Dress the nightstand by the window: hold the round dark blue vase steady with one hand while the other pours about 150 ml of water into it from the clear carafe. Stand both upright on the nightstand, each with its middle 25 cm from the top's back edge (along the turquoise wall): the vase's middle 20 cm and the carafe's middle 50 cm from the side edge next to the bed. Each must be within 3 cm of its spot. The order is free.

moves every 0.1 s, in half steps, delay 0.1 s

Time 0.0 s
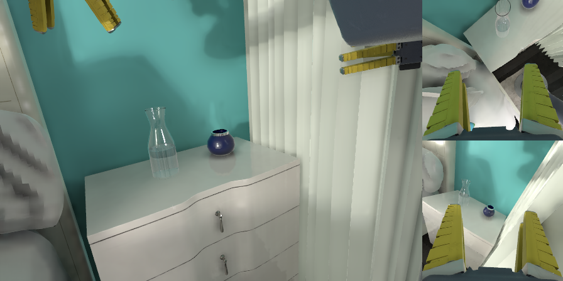C517 R587501409423507564561477576110e678533308 L437475382493590543600509498110e385459303

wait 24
L506506506502504501500
L514512512504508501500
L525522524507516500500
L535532533512522501500
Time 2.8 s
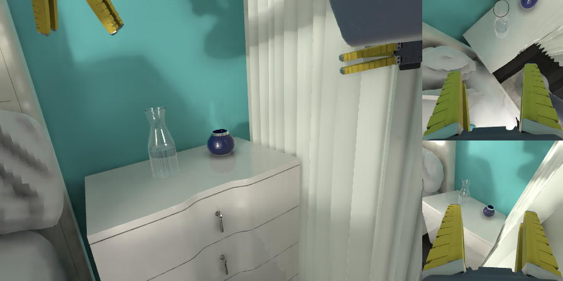C517 R587502409423507564561477576110e678533308 L438476383494589544599509496110e385459304

L546542543515528503500
L554548548518532502500
L557548552519534501500e508532520
L558550553519534501500e514558526
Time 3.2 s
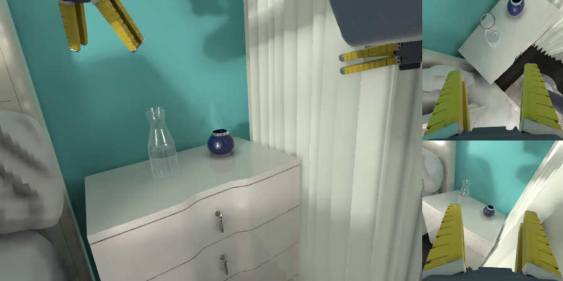C517 R587501409423507564561477576110e678533308 L447485392501585553597513477110e385461306

L560550554519534501500
L560550554522534500500
L560552554523532498500
L560552554523532498500
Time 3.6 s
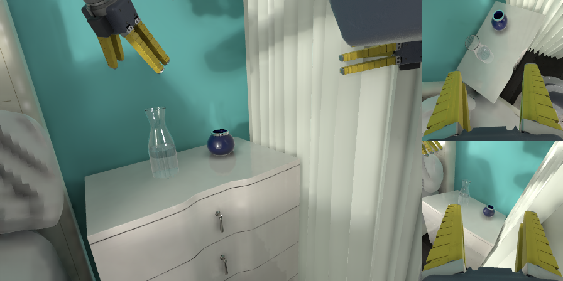C517 R587502409423507564561477576110e678533308 L460495403515577562588518456110e389475311

L560552554523532498500
L558552553524530497500
L558554553525530495500
L558554553525528495500
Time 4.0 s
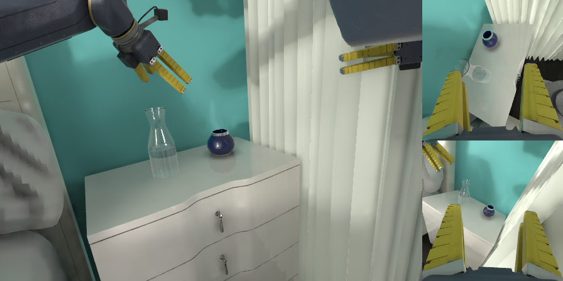C517 R587501409423507564561477576110e678533308 L472507415531566568576525440110e397494315

L558552553526526493500
L560552554527526492500
L558554553528526490500
L555552554531522487500
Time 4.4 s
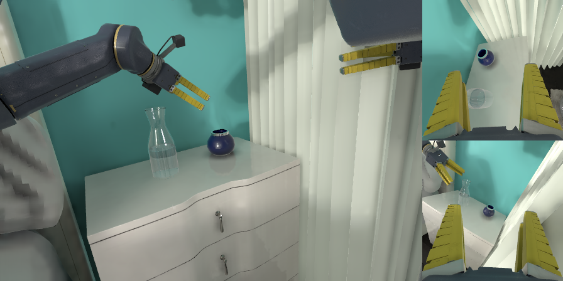C517 R587501409423507564561477576110e678533308 L485518426549551571564534431110e407510317

L554550553530520484500
L553550550528518483500e547544519
L543542543527512482500e554548517
L535536538522508481500e563556511
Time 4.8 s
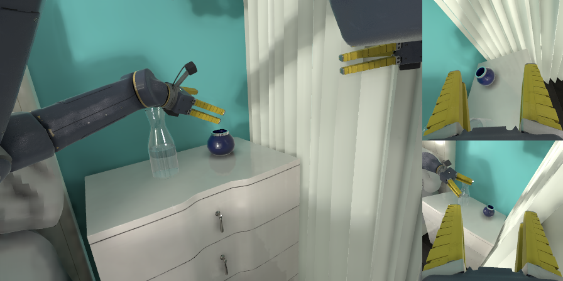C517 R587502409423507564561477576110e678533308 L497529437564530570557542429110e417521321

L532534536521506480500e575562507
L530532537520502477500e600576502
L528530538519496472500e619580498
L523526534516492469500e622572497
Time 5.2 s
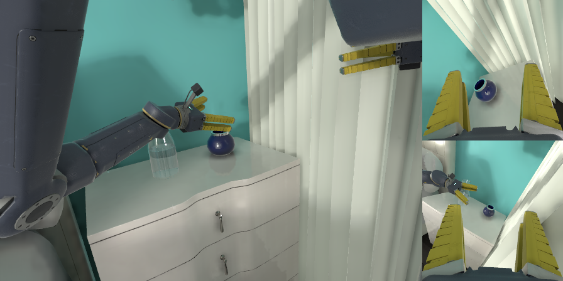C517 R587501409423507564561477576110e678533308 L504536445571509570560544433110e434534323

L515522532514488468500e622560497
L510516528509482468500
L505512525502480468500
L499508523496478471500
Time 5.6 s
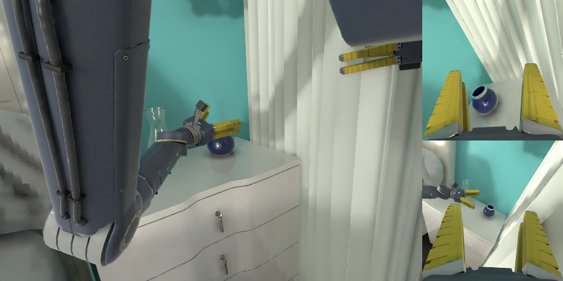C517 R587502409423507564561477576110e678533308 L508541452564485575575534443110e459547322

L494506523492476473500
L493504522489474473500
L491502521485474476500
L490502522481474478500
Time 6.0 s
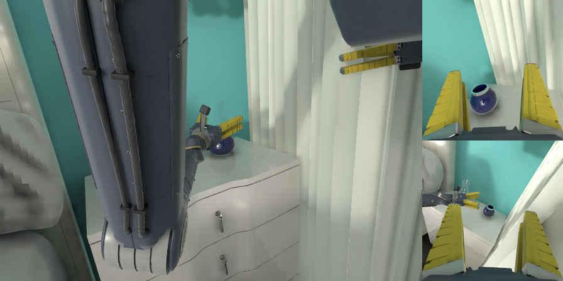C517 R587501409423507564561477576110e678533308 L507543457547478586589513455110e476552321

L489502524479474481500
L489500527475478483500
L487498530473480487500e390464539
L488500533471482490500e366442564
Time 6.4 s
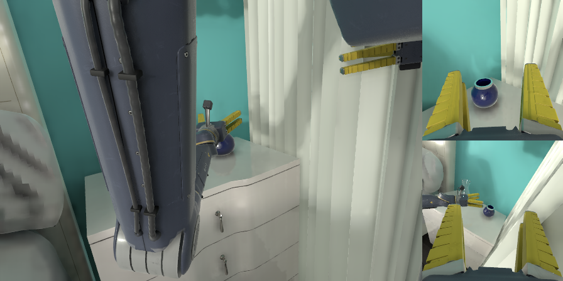C517 R587501409423507564561478576110e678533308 L505543463528486595596494471110e475552321

L491508535466484494500e383430578
L489512538462490499500e406424586
L492512540461496505500e427420588
L496510543461500508500
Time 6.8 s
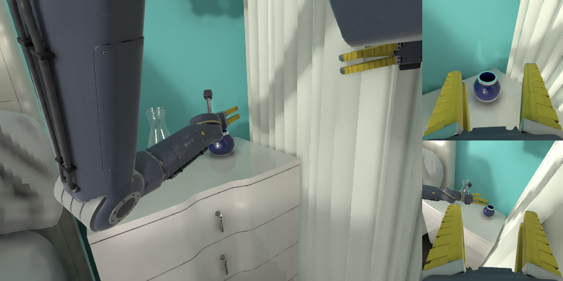C517 R587501409423507564561477576110e678533308 L503544470516508598597483485110e452539336

L500510543462504511500
L502510540462506513500
L503508536462506513500
L505506532462506513500
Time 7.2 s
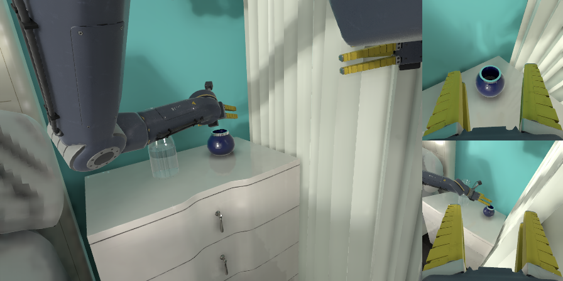C517 R587501409423507564561477576110e678533308 L502546479515535592599488488110e443522355

L504506529462502513500
L503506524462498513500
L507506519463496512500
L506504513467494509500
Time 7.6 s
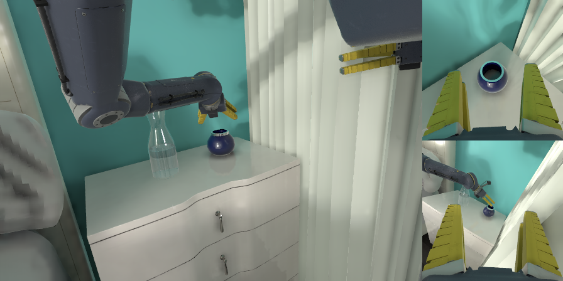C517 R587501409423507564561477576110e678533308 L503548486512560579599495489110e445507370

L505502511473494508500
L503500507481494507500
L502500504488496504500
hold
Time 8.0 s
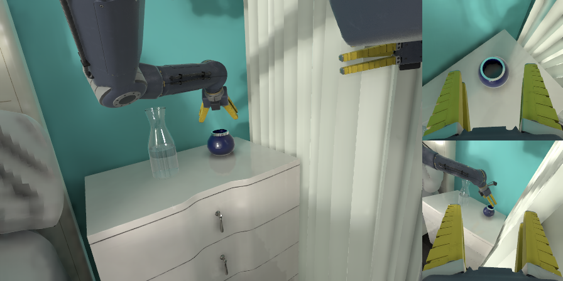C517 R587502409423507564561477576110e678533308 L504548488504575566600500494110e452500378

hold
hold
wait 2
L498510506
L499522516
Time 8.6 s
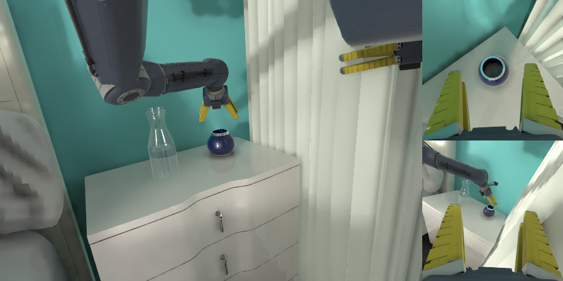C517 R587501409423507564561477576110e678533308 L504548488503576565600500495110e453499379

L501538527
L502548537
L501556542
L501554542
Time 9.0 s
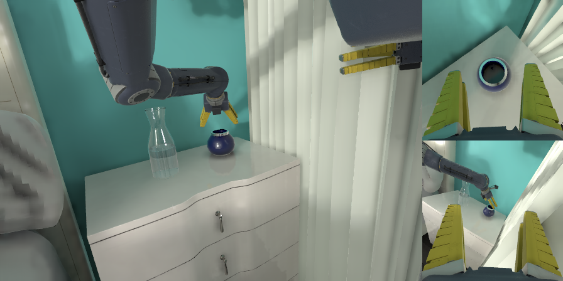C517 R587501409423507564561477576110e678533308 L504556494503576564600500495110e460500381

L502542533
L501528520
L499514509
hold
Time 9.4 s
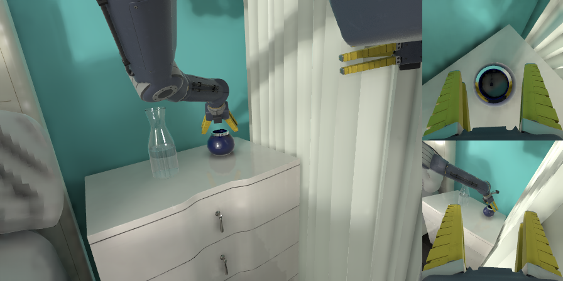C517 R587501409423507564561477576110e678533308 L504565501504576564600500495110e471500385

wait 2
L500500500500500500460
L500500500500500500460
L502500501500500500460
hold
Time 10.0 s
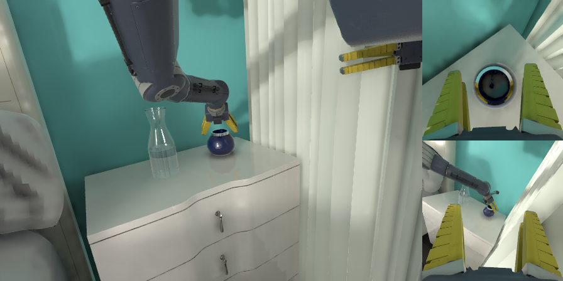C517 R587501409423507564561477576110e678533308 L504565501503576565600500495110e471500385

L500500500500500500460
L498500499500500500460
L500500500500500500460
L500500500500500500490
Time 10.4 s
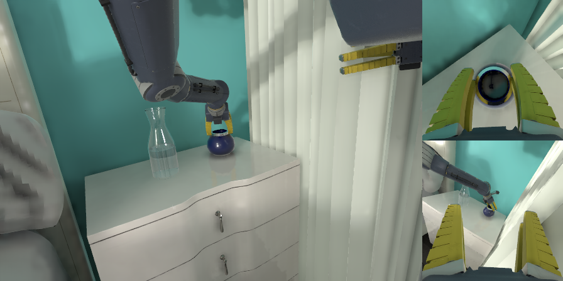C517 R587501409423507564561477576110e678533308 L504565501503576565600500495071e471500385

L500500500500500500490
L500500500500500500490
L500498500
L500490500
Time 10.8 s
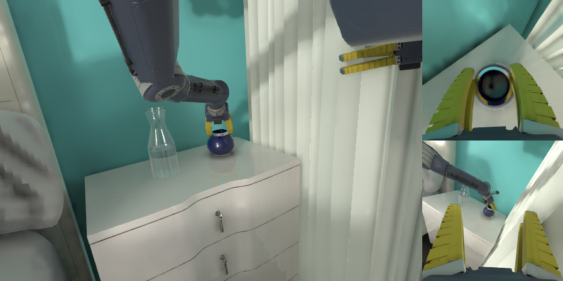C517 R587501409423507564561477576110e678533308 L504566501503576565600500495070e472500385

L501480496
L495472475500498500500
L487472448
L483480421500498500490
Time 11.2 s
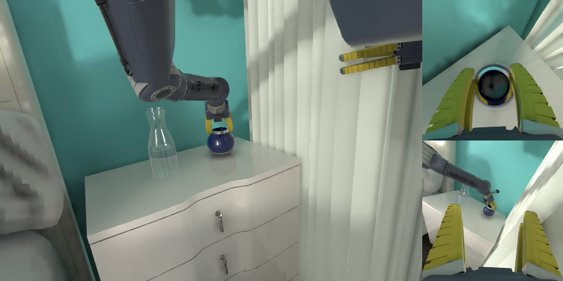C517 R587502409423507563561478576110e678533308 L504562499503576565600500496071e467500384

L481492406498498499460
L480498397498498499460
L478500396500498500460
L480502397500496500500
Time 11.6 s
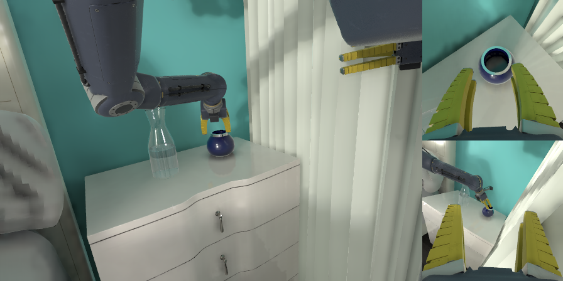C517 R587501409423507563561477576110e679533308 L500559480502576565600500497074e448505373

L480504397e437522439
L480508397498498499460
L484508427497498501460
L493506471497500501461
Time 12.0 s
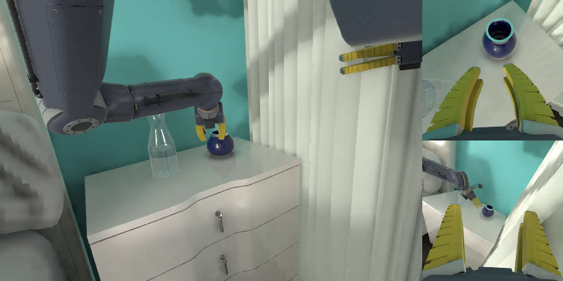C517 R587501409423507563561477576110e679533308 L495559458501576565600500499038e434509359

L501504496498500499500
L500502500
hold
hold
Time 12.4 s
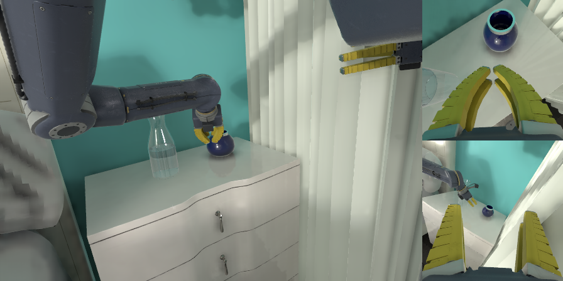C517 R587501409423507564561477576110e678533308 L495560454500576565600500500000e432510357

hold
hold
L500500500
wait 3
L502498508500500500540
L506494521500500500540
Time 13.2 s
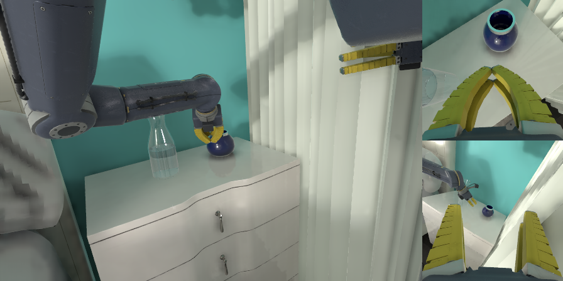C517 R587501409423507564561477576110e678533308 L495560455500576565600500500000e432509357

L508492534500502500540
L512490544500502500540
L512488547500502500540
L512488547500502500540
